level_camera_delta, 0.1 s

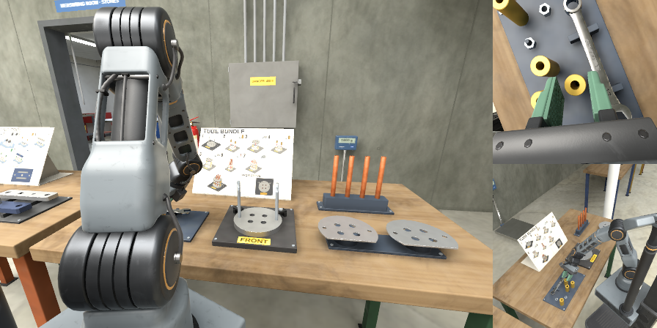R -278 314 657, -57 79 23, 39 1 92, 33. Base. Camera 392, 0 28 96, 100 1 0

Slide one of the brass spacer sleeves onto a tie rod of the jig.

R497513501500500500500 B500500500
